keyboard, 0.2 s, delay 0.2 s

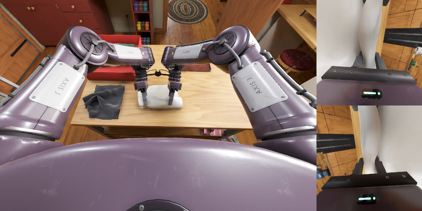R 67 566 318, -14 69 -71, 0 71 70, 34. L -71 567 320, 14 70 -70, 0 -71 -70, 34. Base. Head 0 63. Camera 603, 0 89 46, 100 0 0

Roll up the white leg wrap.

R> r4 w11 i3 z4 L> r3 w10 i3 z3
